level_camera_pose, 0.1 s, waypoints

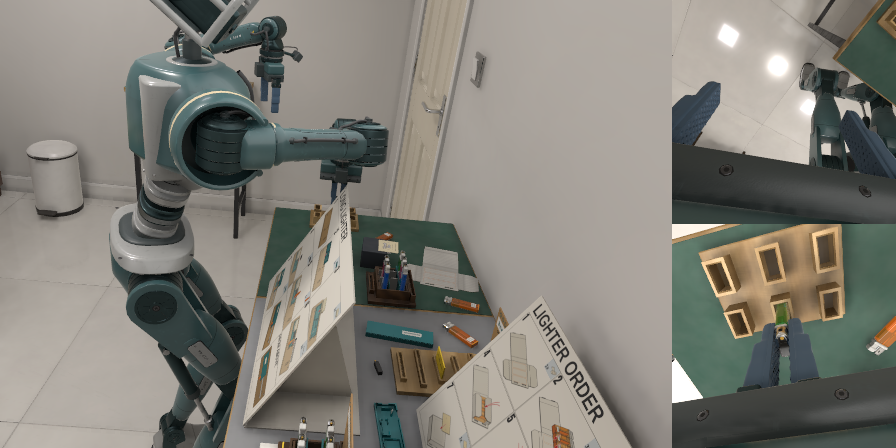R 71 633 1361, 0 100 0, 100 0 1, 10. L -151 427 1565, 0 100 0, 36 0 -93, 110. Base. Camera 708, 5 46 89, 99 -11 0
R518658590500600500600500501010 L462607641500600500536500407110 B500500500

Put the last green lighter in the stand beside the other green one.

R518651590500600500600500500006
